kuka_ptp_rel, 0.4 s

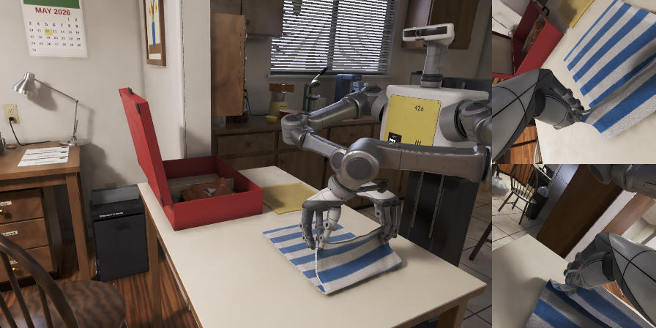R joints 76 16 -82 103 62 -28 14, 455 289 92, -3 33 -94, -10 94 34, 0, tips 18 45 135, 27 55 136, 2 53 136, -11 49 131. L joints 64 66 -62 101 91 -60 -44, 682 288 105, 23 23 -94, -10 97 21, 0, tips 17 -43 135, 27 -55 136, 4 -53 135, -11 -51 132. Torso joints 653. Base. Camera 1116 864 522, -36 -88 -30, -93 37 3

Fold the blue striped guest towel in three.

R: PTP_REL {A1 -3.75, A2 3.31, A3 -0.60, A4 2.46, A5 -1.94, A6 2.32, A7 -1.68}
L: PTP_REL {A1 1.78, A2 -4.91, A3 -3.87, A4 0.48, A5 -7.51, A6 -2.17, A7 6.90}
